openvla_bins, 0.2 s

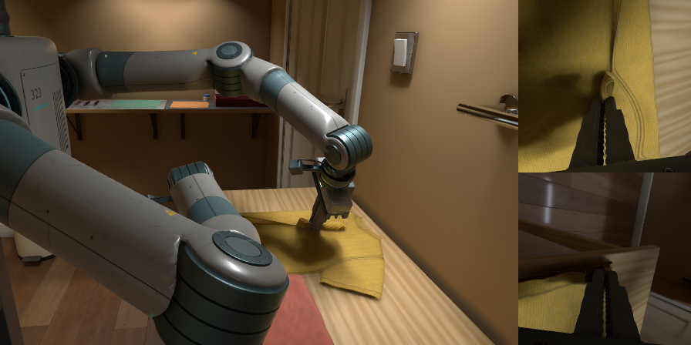R -156 110 900, -15 34 93, -8 -94 33, 4. L 133 121 889, -11 65 75, -13 -76 63, 4. Base. Camera 1215, 3 -94 -34

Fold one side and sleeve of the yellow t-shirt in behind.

128 126 128 128 128 128 37 127 126 130 128 128 128 36 128 128 128
